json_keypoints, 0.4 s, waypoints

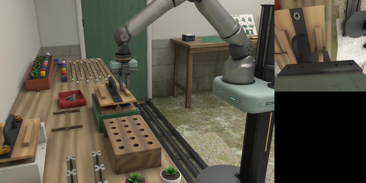R 629 31 126, 0 0 -100, -100 0 0, 15. Camera 849 1090 486, -24 -91 -33, -96 26 -3
{"arm": {"points": [629.2, 31.3, 246.0, 647.1, 30.7, 126.0, 611.7, 30.7, 126.0]}}

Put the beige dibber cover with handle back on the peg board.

{"arm": {"points": [628.9, 31.3, 244.0, 639.4, 30.9, 124.0, 619.4, 30.9, 124.0]}}
